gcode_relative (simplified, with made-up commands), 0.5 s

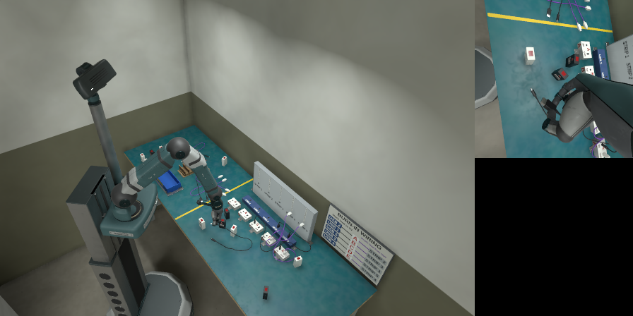R 445 151 153, 0 -56 -83, 15 82 -56, 4, tips 18 33 106, 19 59 108, 6 45 63. Base. Camera 686 -979 1617, -9 76 -65, 99 12 1

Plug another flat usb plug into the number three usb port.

G91 G1 X-3.8 Y-17.2 Z0.2 A-2.6 B9.9 C15.9 S0.0
